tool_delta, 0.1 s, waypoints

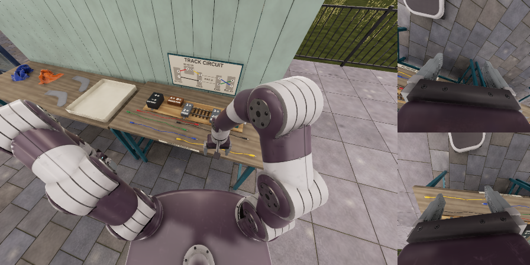R 85 611 326, 0 100 0, -100 0 1, 94. L -473 661 265, 0 100 0, -100 0 1, 94. Base. Camera 919, 0 81 59, 100 0 0

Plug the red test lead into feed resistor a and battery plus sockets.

R499501500500500500500 L499501501 B510515494
